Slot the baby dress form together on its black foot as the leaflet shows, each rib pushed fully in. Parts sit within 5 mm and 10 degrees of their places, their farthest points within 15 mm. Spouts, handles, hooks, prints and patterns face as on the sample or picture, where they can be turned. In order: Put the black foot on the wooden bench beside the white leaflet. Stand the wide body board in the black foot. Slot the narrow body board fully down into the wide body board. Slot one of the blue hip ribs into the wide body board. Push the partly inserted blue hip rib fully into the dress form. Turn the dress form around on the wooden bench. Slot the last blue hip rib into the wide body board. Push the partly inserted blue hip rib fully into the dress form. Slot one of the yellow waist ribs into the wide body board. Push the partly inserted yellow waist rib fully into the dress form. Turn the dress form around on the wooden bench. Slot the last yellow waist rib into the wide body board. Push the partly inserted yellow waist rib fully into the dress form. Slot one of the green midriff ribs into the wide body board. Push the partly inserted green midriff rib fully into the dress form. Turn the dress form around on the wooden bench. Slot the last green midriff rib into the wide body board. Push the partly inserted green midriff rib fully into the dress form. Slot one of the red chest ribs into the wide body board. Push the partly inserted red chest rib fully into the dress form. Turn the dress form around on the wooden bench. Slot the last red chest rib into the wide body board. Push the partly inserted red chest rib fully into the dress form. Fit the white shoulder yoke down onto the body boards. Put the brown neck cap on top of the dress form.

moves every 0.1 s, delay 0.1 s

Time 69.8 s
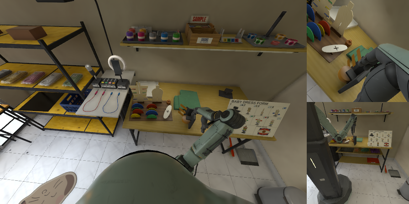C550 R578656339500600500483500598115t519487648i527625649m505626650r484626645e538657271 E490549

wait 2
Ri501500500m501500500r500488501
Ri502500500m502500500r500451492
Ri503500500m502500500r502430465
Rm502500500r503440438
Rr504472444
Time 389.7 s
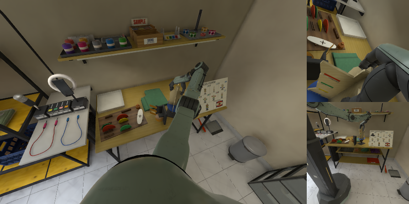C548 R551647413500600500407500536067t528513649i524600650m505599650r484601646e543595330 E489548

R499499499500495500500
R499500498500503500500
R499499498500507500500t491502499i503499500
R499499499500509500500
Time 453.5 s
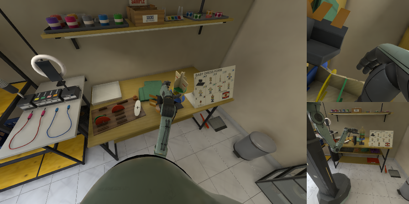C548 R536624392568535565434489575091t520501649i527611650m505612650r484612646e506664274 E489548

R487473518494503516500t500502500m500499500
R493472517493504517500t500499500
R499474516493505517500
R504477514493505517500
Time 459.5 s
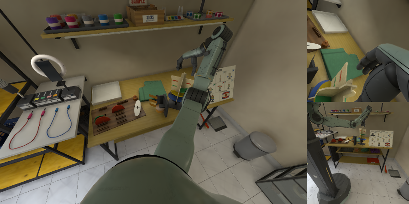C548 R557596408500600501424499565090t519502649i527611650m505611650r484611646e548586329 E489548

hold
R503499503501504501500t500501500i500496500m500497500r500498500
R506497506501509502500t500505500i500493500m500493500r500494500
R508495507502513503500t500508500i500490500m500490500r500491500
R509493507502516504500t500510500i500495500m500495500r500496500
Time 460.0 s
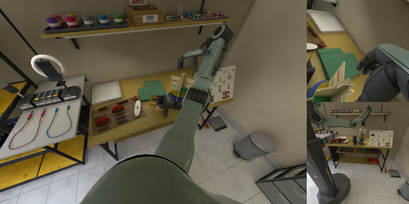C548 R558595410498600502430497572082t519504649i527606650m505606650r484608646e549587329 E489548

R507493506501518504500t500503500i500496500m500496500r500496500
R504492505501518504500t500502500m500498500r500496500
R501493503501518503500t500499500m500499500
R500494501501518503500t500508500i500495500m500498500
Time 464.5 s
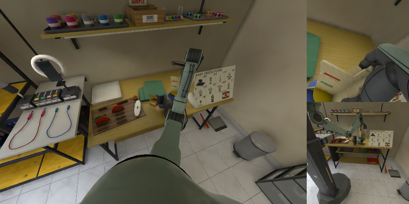C548 R556615407500600499525501597068t527513649i525601650m505599650r484600646e532620323 E489548

R500499500501478500500t492505500i502496500
R501500500501479501500t492503500i502497500
R500500500500479501500t492502500m500501500
R500500500500479500500t492501500
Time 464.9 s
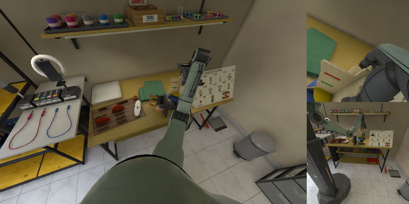C548 R556615407500600500496500600066t527514649i525600650m505598650r484600646e537618322 E489548

R500500501500479500500i502498500
R500500501500479500500
R500500500500479500500t492501499
R500500500500479501500
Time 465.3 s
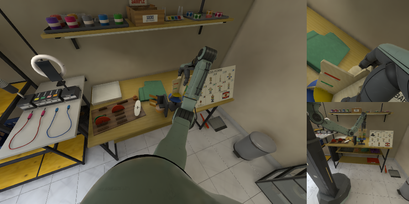C548 R556615408500600499467501594067t527513649i525600649m505599650r484600646e541613323 E489548

R500500501501479501500i502499500
R500499501501479500500
R499499500500479500500t492501500m500501500
R499499500500479500500
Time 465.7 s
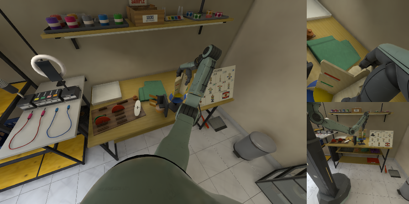C548 R556615408500600500441500581067t527513649i525600649m505599650r484600646e544606325 E489548

R499499500500479500500
R499499500500479500500
R499499500500479500500
R499499500500480500500
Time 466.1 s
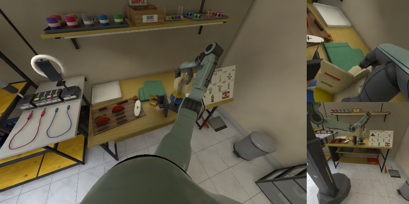C548 R556615408500600499418500558068t527513649i525600649m505600650r484600646e546597327 E489548

R499499500500480500500
R499499500500480500500
R499499500500483500500
R499499499500488500500
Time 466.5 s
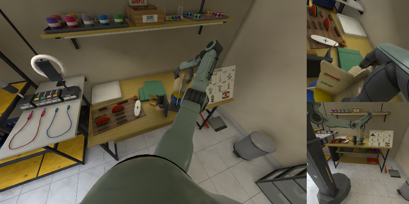C548 R556615408500600499408500538068t527513649i525600649m505600650r484600646e547585330 E489548

R500499499500500500500
R500500499501512500500
R501500499501518500500
R500500499500519500500
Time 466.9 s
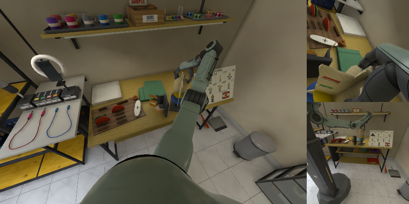C548 R556615408500600500414500550067t520514649i527600649m505600650r484600646e547592329 E489548

R500496500500515500500t499499500
R500488500500507500500
R500480500
R500478499
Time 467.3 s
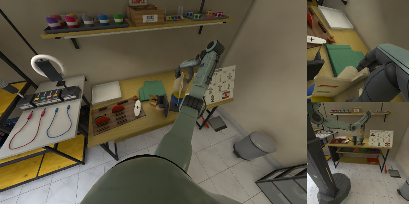C548 R556609408500600500421500562067t519513649i527599649m505600650r484600646e547595328 E489548

R500479499
R500479500
R500479500
R500478501
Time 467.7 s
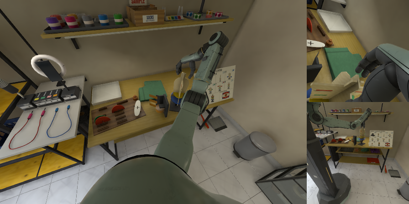C548 R556601408500600500421500562067t519513649i527599649m505600650r484600646e548588329 E489548

R500483501
R500491501
hold
hold
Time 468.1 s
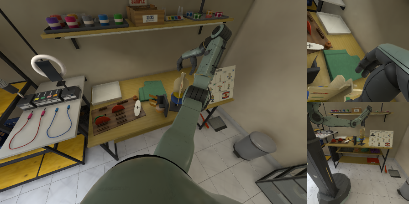C548 R556596409500600500421500562067t519513649i527599649m505600650r484600646e548584330 E489548

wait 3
Rt500497500i501503501m500501500
Rt500490501i501511502m501507501r500486496
Rt500481501i503520501m502516501r501461478
Rt500479499i503519499m502522500r502450449
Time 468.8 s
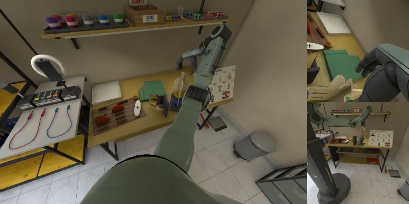C548 R556596409500600500421500562080t519507649i528608651m506604650r484591643e548584330 E489548

Rt500484498i502510499m502519499r502466443
Ri501506498r502488459
hold
Rr500500494
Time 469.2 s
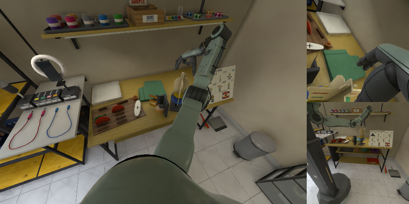C548 R556596409500600500421500562115t519488648i530622650m508625650r487548583e548584330 E489548

Rr500500498
hold
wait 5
R494491506502504501500t500508501i500501499m500497500
R486482514504507501500t500511501i500497499m500493500
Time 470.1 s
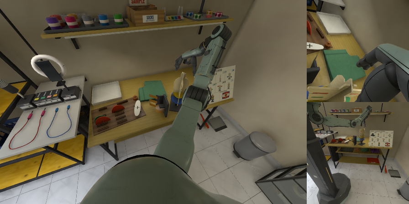C548 R556596409500600500422500562115t519487647i530620651m508626650r487548580e548584330 E489548

R473479517505508500500t500513501i501494499m500490500
R461482517505509500500t500511500i501494498m500489500
R451492513504509500500t500511500i500493499m500489500
R447502507503507500500t500511500i500492500m500489500
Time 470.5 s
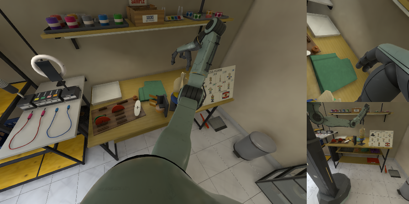C548 R543588416500600507431494572091t519503649i531612650m508614650r487548580e539588334 E489548

R447512501502506501500t500511500i500490500m500489500
R448517497501505501500t500511500i500489500m500489500
R448520494501504501500t500510500i500489500m500489500
R449521492501503500500t500510500i500489500m500489500
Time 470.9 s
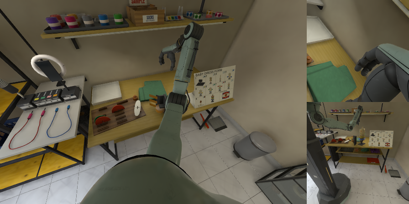C548 R519593417500599510437492578064t519516649i531600650m508600650r487548580e524603334 E489548

R450522490500503500500t500508500i500489500m500489500
R451523488499503501500t500508500i500489500m500489500
R452524486499503501500t500498500i500499500m500499500
R453523485499503500500t501507499i500496499m500496499r500500498
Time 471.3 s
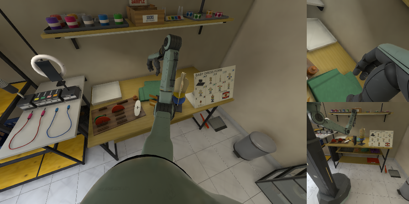C548 R497603412500599511442491581041t519526649i531586650m508586650r487548580e510617331 E489548

R453523483499503500500t500499500i500498500m500498500r499500500
R453523481499502501500t500504500i500496500m500495500r500500501
R454523480498502501500t500502500i500497500r500500501
R455523479498502500500t501511498i499496499m500496499r500500499
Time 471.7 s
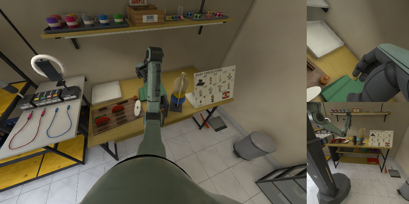C548 R477613404500600510445492583037t520528649i531584650m508583650r486548580e497628324 E489548

R455523478498502500500t499500500i500499500m500499500r500500499
R455523477498503500500t500501500m500499500
R456522476498503500500t500508499i500496500m500495499r500500498
R456522475497502500500t500499500i500500501m500500501r500500501
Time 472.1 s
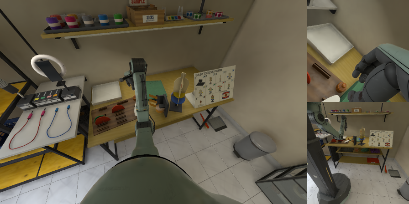C548 R457623394500600507449494586031t520531648i531582650m508581649r486548579e484637315 E489548

R457523474497502500500t500497501m500501501
R458524474498502500500i500502500
R458524474498502501500
R459525473498502501500
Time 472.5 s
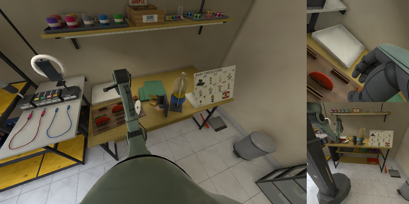C548 R438634383501600504452497588031t520531649i530582650m508581650r486548580e474644304 E489548

R460527473498502500500
R461528474498502500500
R464530476498502500500
R469532478499502501500
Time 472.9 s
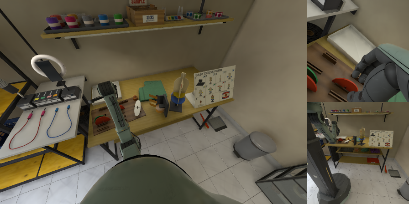C548 R421646371500600500455500589032t520530649i530582650m508581650r486548580e468650293 E489548

R477530483
R485524489
R493513495499500500500
hold
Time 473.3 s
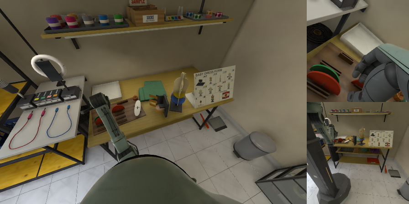C548 R411658364500600500456500590032t520530649i530582650m508581650r486548580e468654285 E489548

R500500501
hold
R500501500
R500506500
